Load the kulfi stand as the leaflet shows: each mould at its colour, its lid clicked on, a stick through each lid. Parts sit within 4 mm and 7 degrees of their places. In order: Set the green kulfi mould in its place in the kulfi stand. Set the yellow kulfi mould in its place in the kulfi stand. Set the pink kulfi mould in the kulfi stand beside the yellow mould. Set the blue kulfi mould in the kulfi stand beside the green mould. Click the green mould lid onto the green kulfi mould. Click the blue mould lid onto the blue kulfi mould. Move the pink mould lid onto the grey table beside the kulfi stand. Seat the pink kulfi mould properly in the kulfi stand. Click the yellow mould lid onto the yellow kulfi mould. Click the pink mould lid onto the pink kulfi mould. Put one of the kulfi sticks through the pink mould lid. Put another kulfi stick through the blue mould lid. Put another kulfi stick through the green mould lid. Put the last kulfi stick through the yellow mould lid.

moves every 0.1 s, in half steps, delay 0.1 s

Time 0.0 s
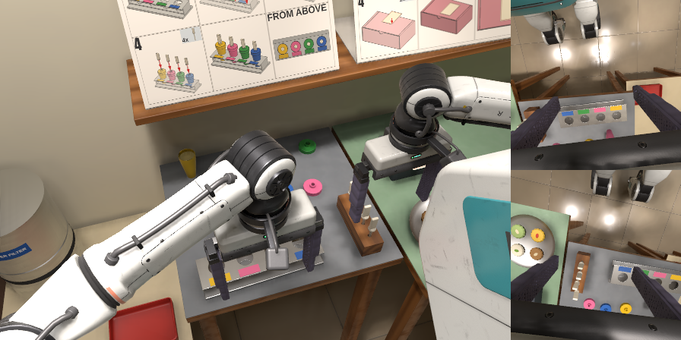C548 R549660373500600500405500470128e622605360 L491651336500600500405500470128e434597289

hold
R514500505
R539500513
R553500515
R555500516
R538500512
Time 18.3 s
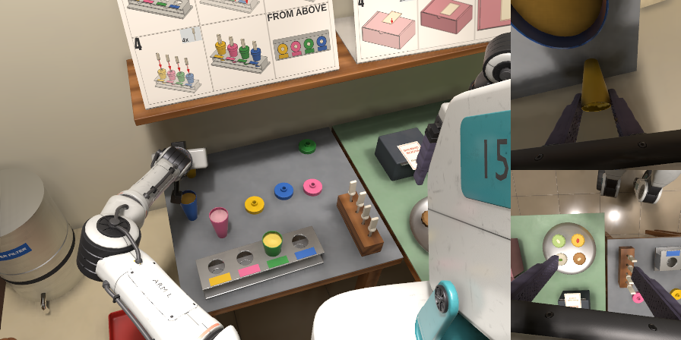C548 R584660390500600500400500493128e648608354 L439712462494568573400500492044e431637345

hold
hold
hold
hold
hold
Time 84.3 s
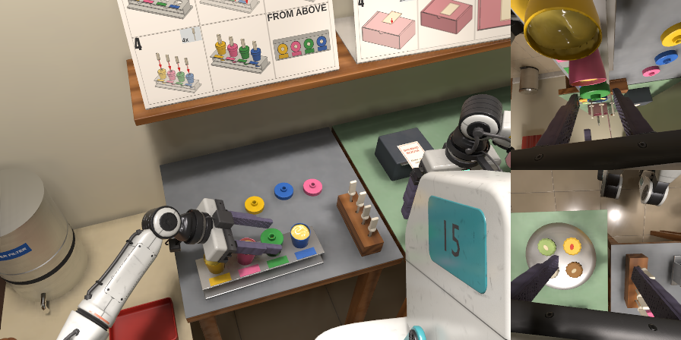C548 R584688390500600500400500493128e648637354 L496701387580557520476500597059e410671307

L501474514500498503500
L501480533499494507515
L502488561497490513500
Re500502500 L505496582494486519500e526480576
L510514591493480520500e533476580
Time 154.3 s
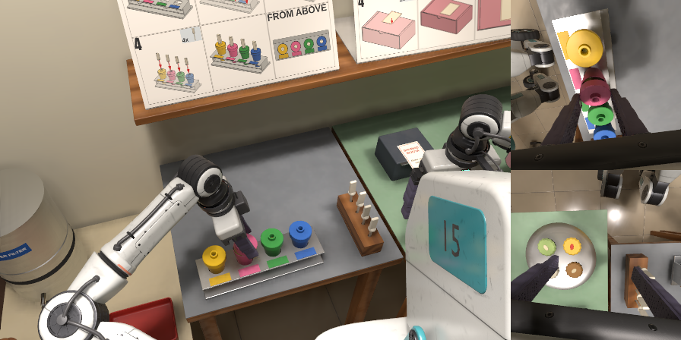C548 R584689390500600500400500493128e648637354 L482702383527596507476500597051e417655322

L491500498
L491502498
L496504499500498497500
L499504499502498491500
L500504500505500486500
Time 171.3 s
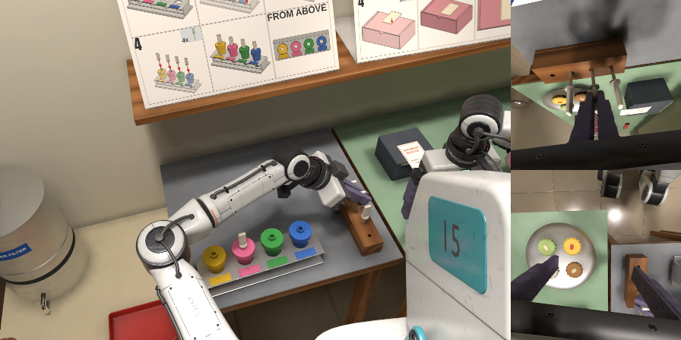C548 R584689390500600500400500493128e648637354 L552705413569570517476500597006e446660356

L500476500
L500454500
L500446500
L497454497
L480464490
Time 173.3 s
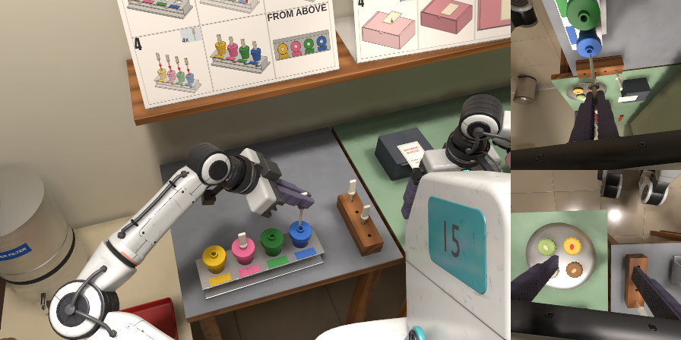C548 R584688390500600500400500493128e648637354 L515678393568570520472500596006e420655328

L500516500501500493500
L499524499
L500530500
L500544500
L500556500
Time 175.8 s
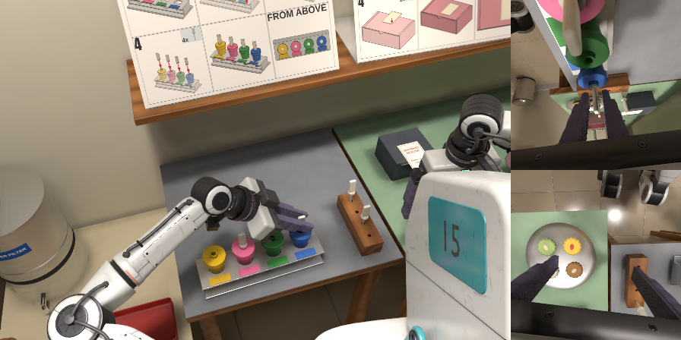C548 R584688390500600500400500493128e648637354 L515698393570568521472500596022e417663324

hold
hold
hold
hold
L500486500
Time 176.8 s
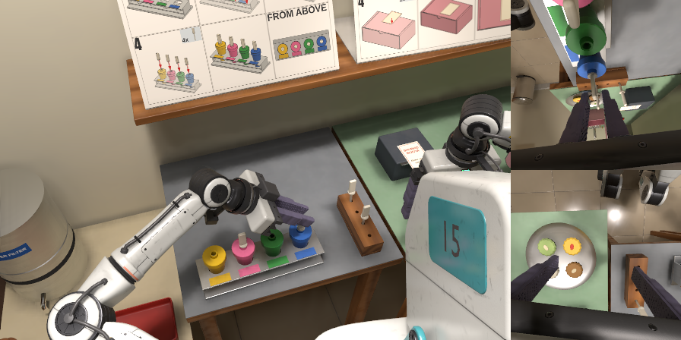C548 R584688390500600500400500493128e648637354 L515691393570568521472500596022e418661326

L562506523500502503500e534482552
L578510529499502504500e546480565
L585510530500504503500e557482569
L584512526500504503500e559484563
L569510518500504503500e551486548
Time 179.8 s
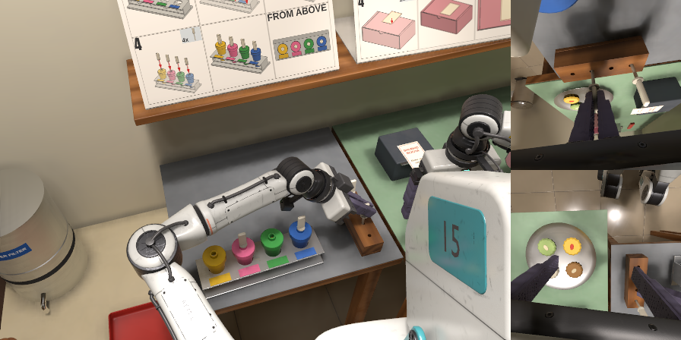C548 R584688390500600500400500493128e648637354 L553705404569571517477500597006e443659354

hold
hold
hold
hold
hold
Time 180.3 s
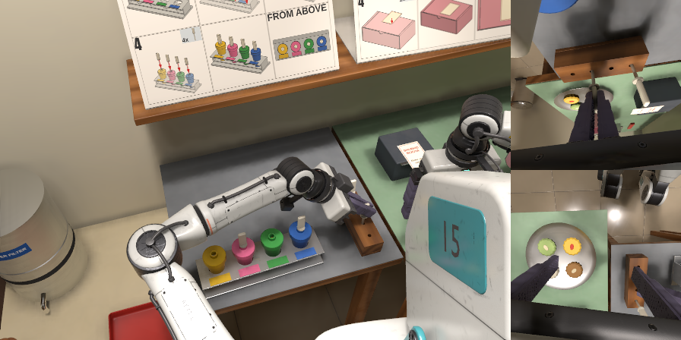C548 R584688390500600500400500493128e648637354 L553705404569571517477500597006e443659354

hold
hold
hold
hold
L499476499
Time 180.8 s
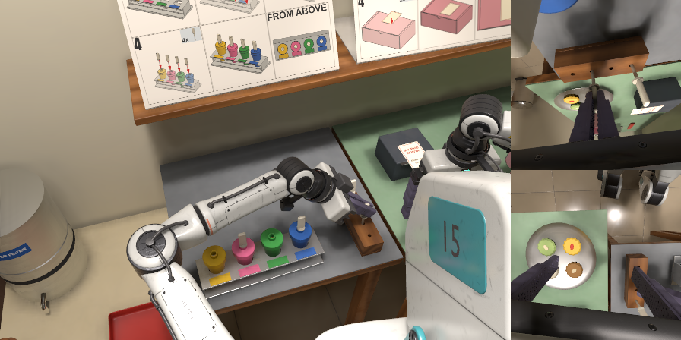C548 R584688390500600500400500493128e648637354 L553705404569571517477500597006e443659354

L499454499e503474497
L500446500e505468497
L500452497
L485464490
L468472479
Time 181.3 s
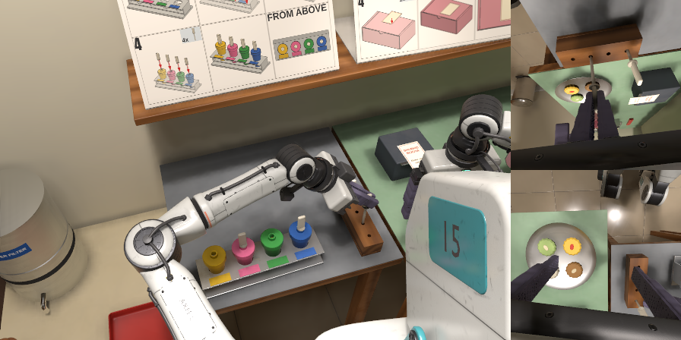C548 R584689390500600500400500493128e648637354 L553693403569571517477500597006e442653352

L448470468
L435464459499500501500
L426460456e444492445
L424460456e447494442
L420464458e450500439
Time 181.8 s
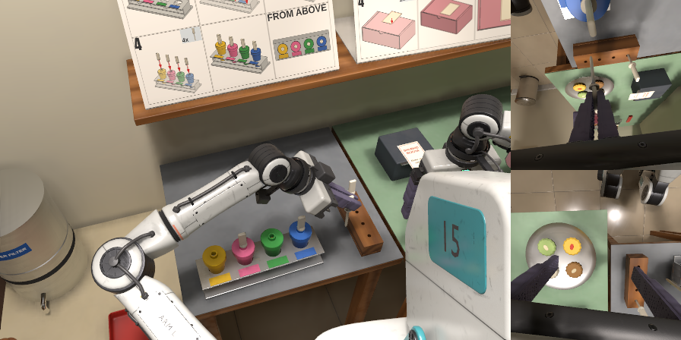C548 R584688390500600500400500493128e648637354 L536684394569571517476499597006e428652339

L417468464499500501500
L413472471
L409478479497498503500
L407490493
L410500506499496501500e478514459
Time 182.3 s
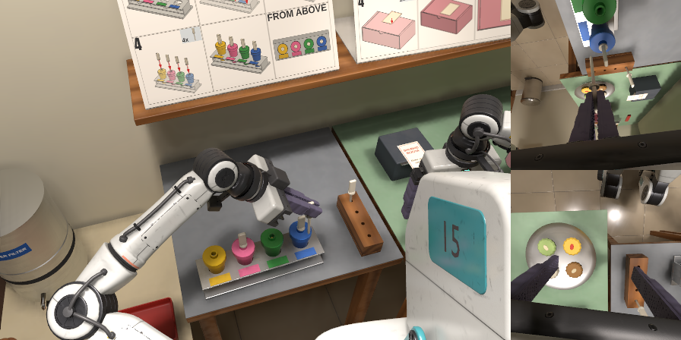C548 R584688390500600500400500493128e648637354 L513676386568571518475500597006e417656323

L426508514499496501500e482510466
L447510515
L472508510499498501500
hold
hold
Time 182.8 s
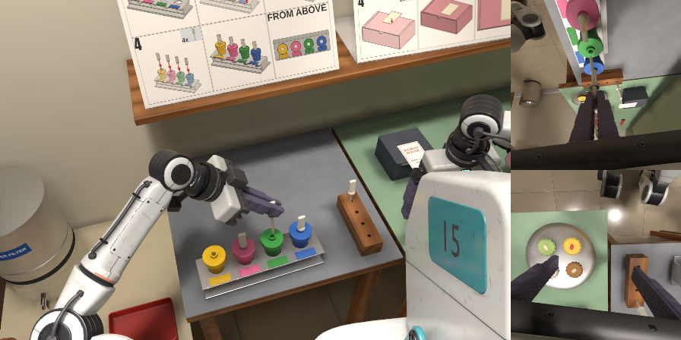C548 R584689390500600500400500493128e648637354 L498678388567572519472501596006e414658318

hold
hold
hold
hold
hold
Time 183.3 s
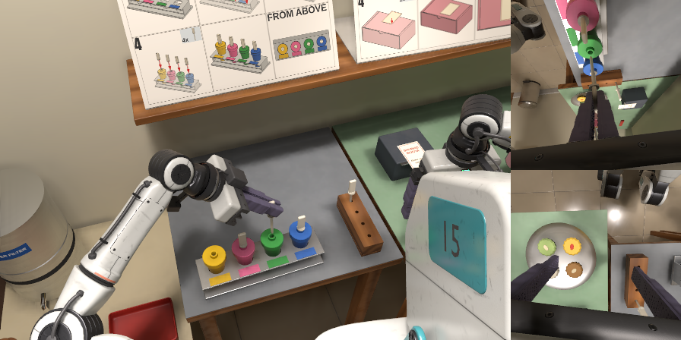C548 R584688390500600500400500493128e648637354 L498678388566572519472501596006e414657318

L500508500501500501500
L500516500
L499522499
L500528500
L500544500
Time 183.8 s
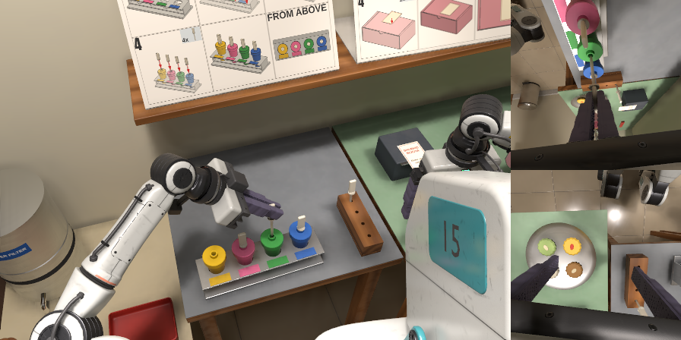C548 R584688390500600500400500493128e648637354 L498682388566572519472500596006e414659317

L499556501
L500558500
L500552500
L500538500
L499522501
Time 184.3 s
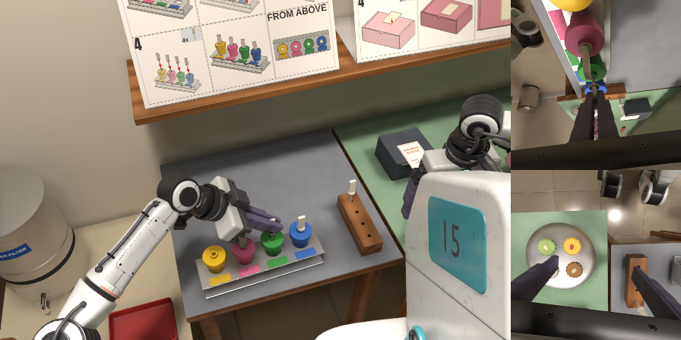C548 R584688390500600500400500493128e648637354 L498696388566572519472500596006e412664315

L500512500
L500506500500500500516
hold
hold
hold
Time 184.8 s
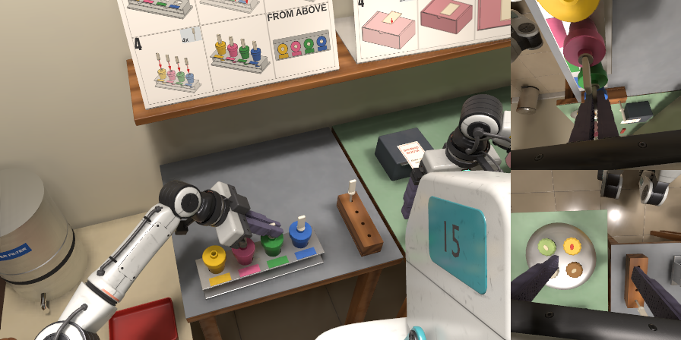C548 R584688390500600500400500493128e648637354 L498698388566572519472500596007e412664314

hold
hold
hold
hold
L500484500
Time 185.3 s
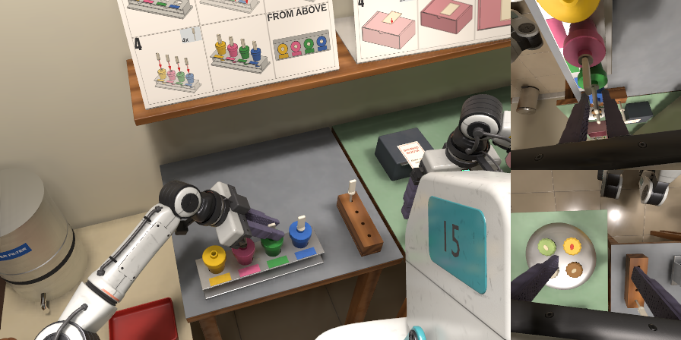C548 R584688390500600500400500493128e648637354 L498698388566572519472500596022e412664315

L500470500
L500466500e501486501
L501470501e503486505
L515468510499500501500e510482522
L530466521500502503500
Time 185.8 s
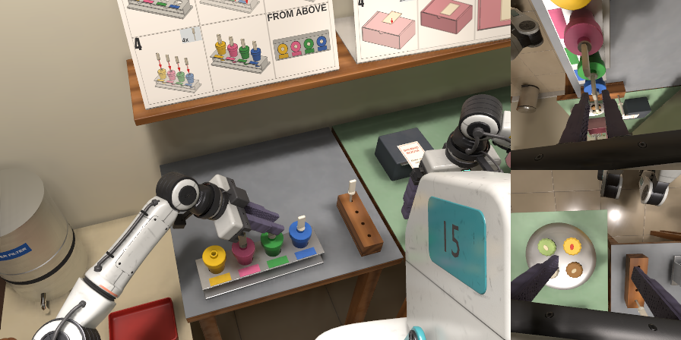C548 R584688390500600500400500493128e648637354 L498690389566573519472500596022e414661317

L550466537498504506500
L567470551496506510500
L576488559498506511500
L577506560498506511500e573470586
L576522559499504510500e574478576
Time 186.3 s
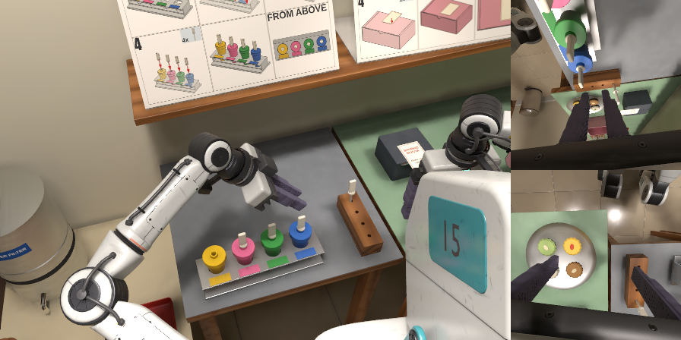C548 R584689390500600500400500493128e648637354 L515684401561578514477500597022e429652340

L577528558501502508500e572484564
L579532556
L577532555501496501500
L564526546
L549518535501496499500
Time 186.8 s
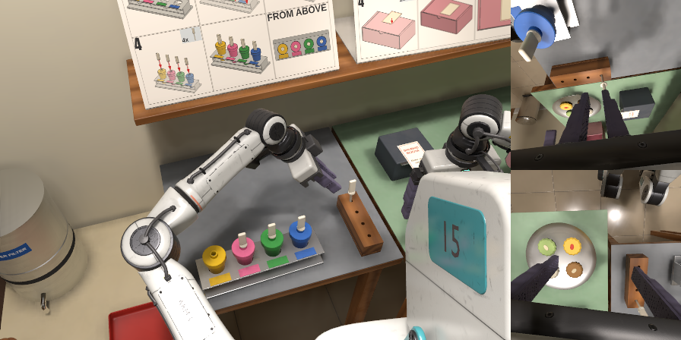C548 R584688390500600500400500493128e648637354 L537692417556582512478500598022e448651355

L525508520
L507504507
hold
hold
L513522503501498499500
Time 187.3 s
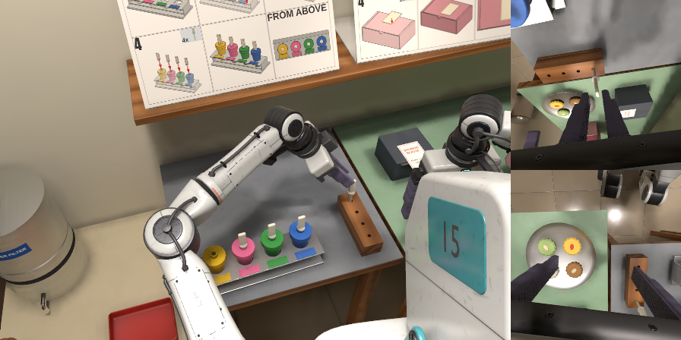C548 R584688390500600500400500493128e648637354 L541693419557581514477500597022e451652357

L526544507e510514509
L530550508e516516512
L527540508e518512510
L520530504
L511516502
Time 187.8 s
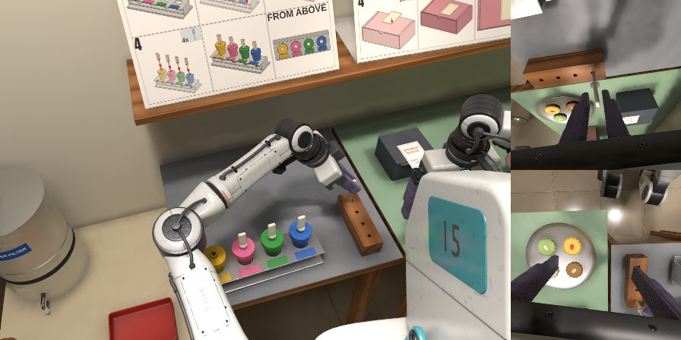C548 R584689390500600500400500493128e648637354 L547704421557581514476500597022e455656360

L504506501
hold
hold
L500500500500500500478
hold
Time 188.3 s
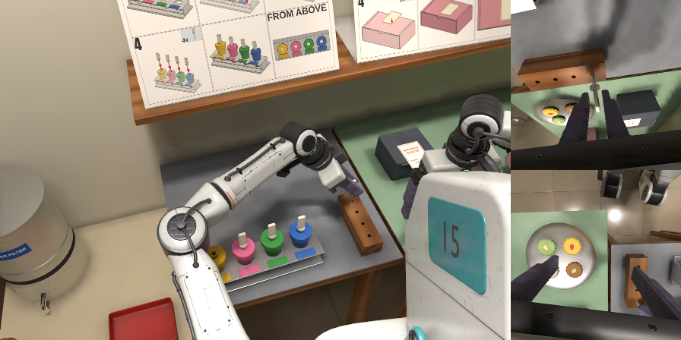C548 R584688390500600500400500493128e648637354 L548705421557581514476500597022e456656360

hold
hold
hold
hold
hold
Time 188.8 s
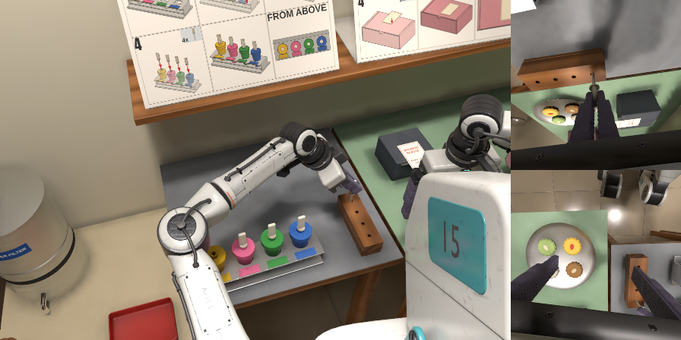C548 R584688390500600500400500493128e648637354 L548705421557581514476500597006e456656360

hold
L500478500
L500454500
L500446500
L497452497
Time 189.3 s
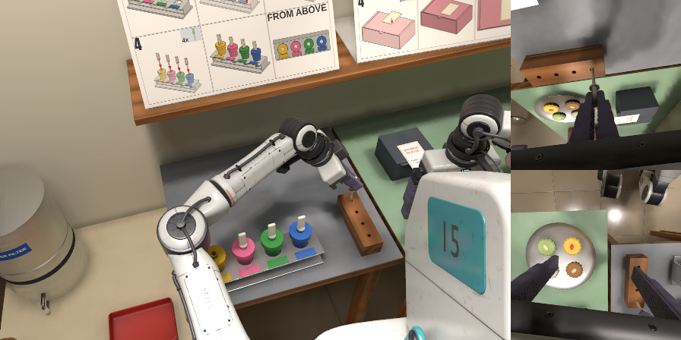C548 R584688390500600500400500493128e648637354 L548698421557581514476500597006e457653360

L481466491
L462478482
L437478474e446490471
L420472467e435488461
L416470463e433492454
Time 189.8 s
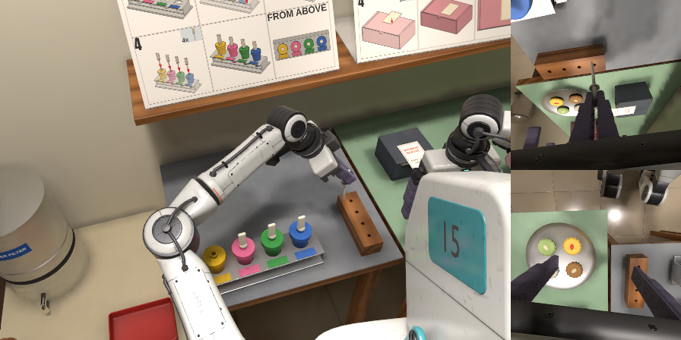C548 R584688390500600500400500493128e648637354 L538690417557581515476499597006e445650353

L416472463e439498454
L413470463e442498451
L411470464
L413470463
L413474463
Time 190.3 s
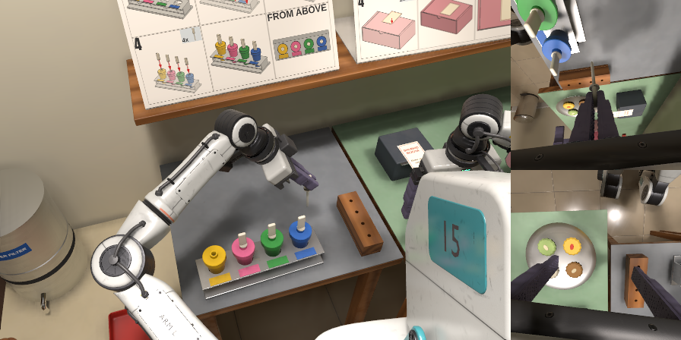C548 R584688390500600500400500493128e648637354 L514682407557580515476499597006e429650339

L413474463
L411476461499500501500e461504447
L411478461e464502444
L414482458499498501500
L414488456
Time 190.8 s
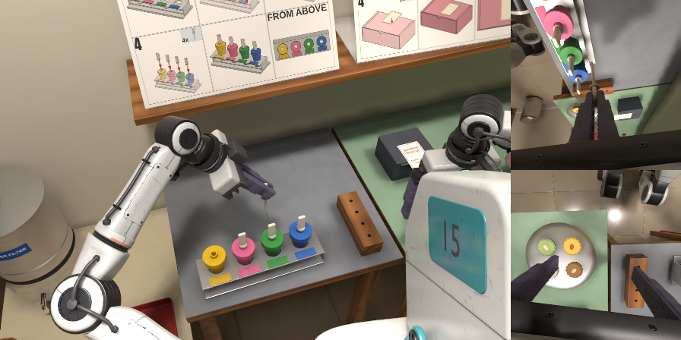C548 R584688390500600500400500493128e648637354 L490675396557581515475499597006e418652324

L415492451499498501500
L420504445
L427514444499498501500
L445522451
L465522461499498499500
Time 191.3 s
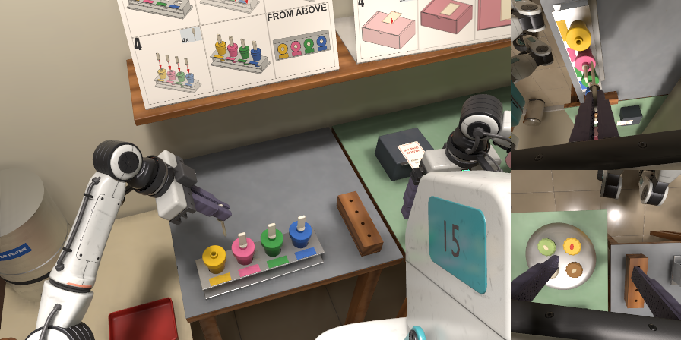C548 R584688390500600500400500493128e648637354 L468676382556581517472499596006e411659307

L485514478
hold
L501500501499500501500
hold
L499500501
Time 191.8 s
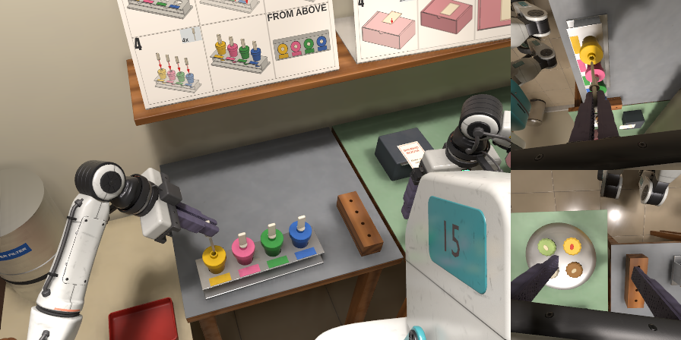C548 R584689390500600500400500493128e648637354 L465678378556581516472500596006e410661304

L499506501500500503500
L501514501499500504500
L503522500499500504500
L500530500
L500544500
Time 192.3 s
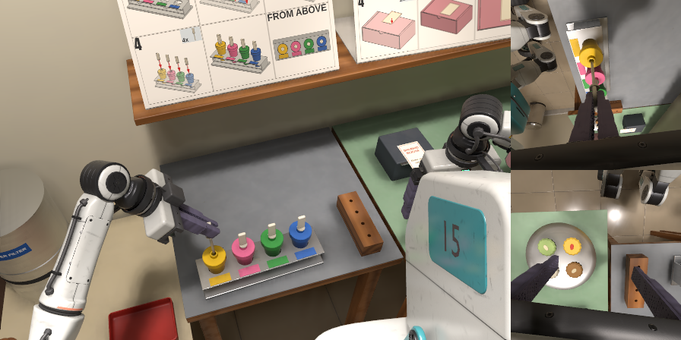C548 R584688390500600500400500493128e648637354 L465682378554583516472500596006e410662304

L500556500
L499558499
L499552499
L500538500
L499522501
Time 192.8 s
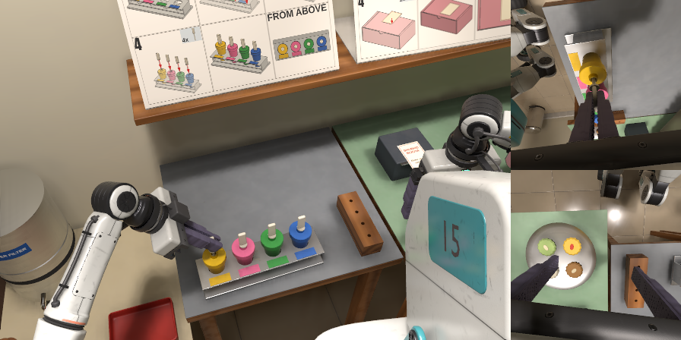C548 R584688390500600500400500493128e648637354 L465696378554583516472500596006e409666299

L500512500
L500506500500500500516
hold
hold
hold
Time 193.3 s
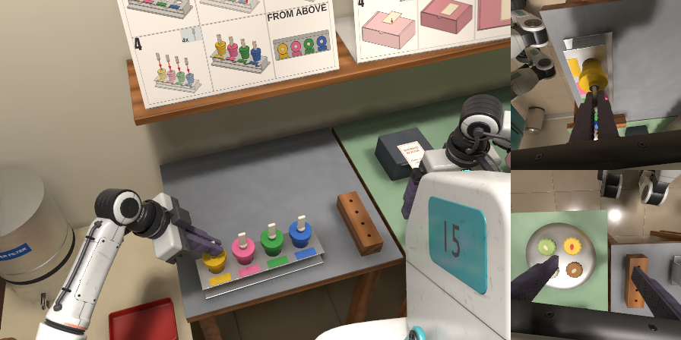C548 R584688390500600500400500493128e648637354 L465698378554583516472500596022e409666299

hold
hold
hold
hold
L500472500
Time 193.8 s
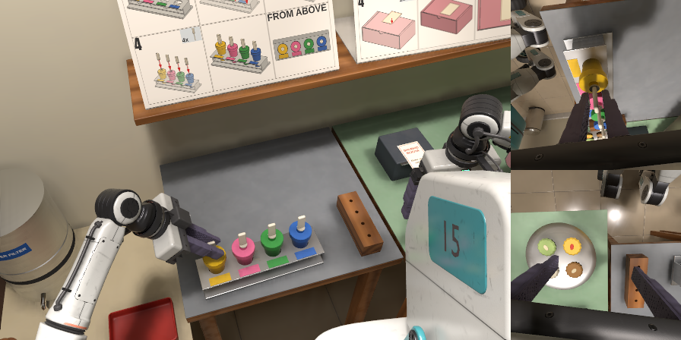C548 R584688390500600500400500493128e648637354 L465698378554583516472500596022e409666299

L500444500500500500540
L496432499500500500540e505476515
L487430497500500500540
L478424494500500500540
L474428493500500500540
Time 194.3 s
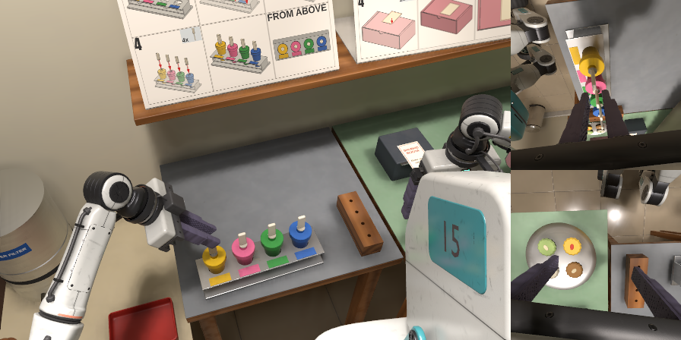C548 R584689390500600500400500493128e648637354 L463682378554583516472500596025e410661303

L475442492500500500540
L480458493500500500533
L488478495
hold
hold
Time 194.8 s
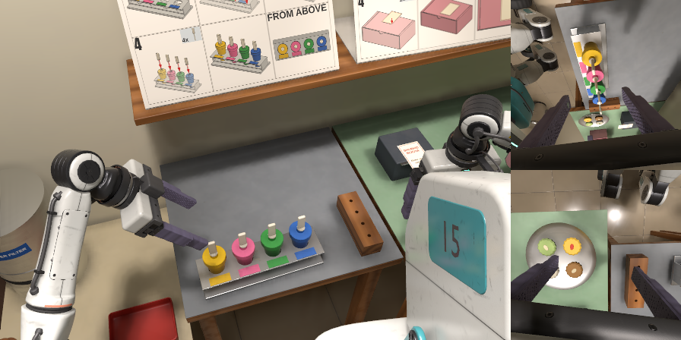C548 R584688390500600500400500493128e648637354 L458670376554582516472500596090e410658305

hold
hold
hold
hold
hold
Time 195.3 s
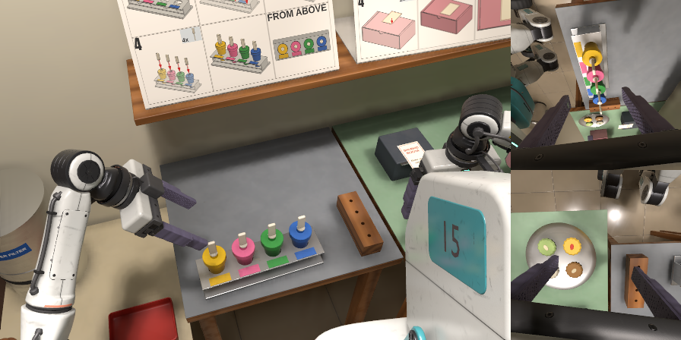C548 R584688390500600500400500493128e648637354 L458671376554582516472500596090e410658305

hold
hold
hold
hold
hold
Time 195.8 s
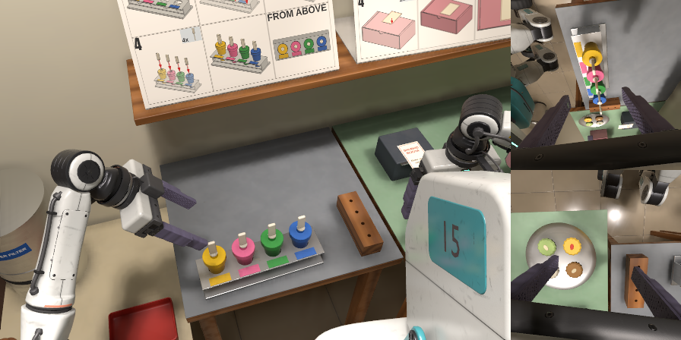C548 R584688390500600500400500493128e648637354 L458671376554582516472500596090e410658305

hold
hold
hold
hold
hold
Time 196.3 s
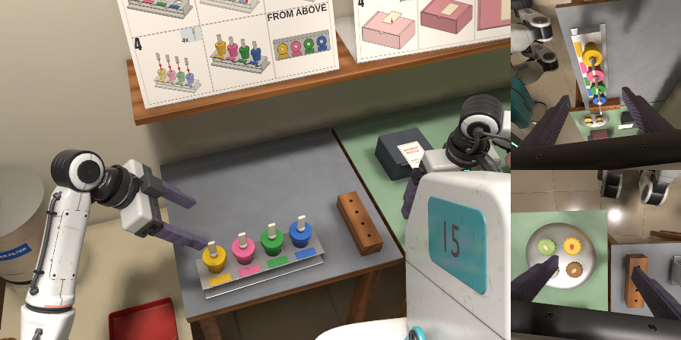C548 R584688390500600500400500493128e648637354 L458671376554582516472500596090e410658305

done
